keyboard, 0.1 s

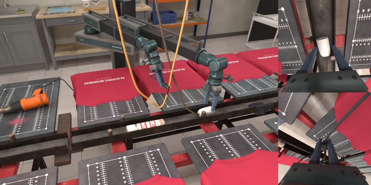R 130 640 1054, 32 92 -21, 54 1 84, 18. L 361 659 866, 0 100 0, 26 0 -96, 54. Camera 741, -1 55 83, 100 2 0

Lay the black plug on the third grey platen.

R> d1 r3 x18 L> r4
